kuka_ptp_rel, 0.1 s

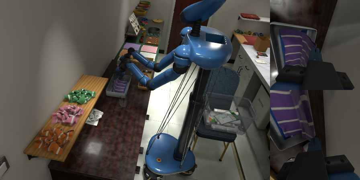R joints 8 31 84 9 -86 -106, 711 -271 185, 51 8 -86, 85 14 52, 3. L joints -28 34 79 -18 -87 124, 671 -20 183, 51 8 -85, 84 13 52, 3. Torso joints 790. Base. Camera 82 1579 1247, 19 -80 -57, -96 -28 7

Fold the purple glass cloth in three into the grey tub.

R: PTP_REL {A1 -0.31, A2 0.82, A3 -2.25, A4 -0.33, A5 1.08, A6 0.00}
R: GRIP(5.8)
L: PTP_REL {A1 0.45, A2 0.69, A3 -2.14, A4 0.36, A5 1.21, A6 0.03}
L: GRIP(0.0)
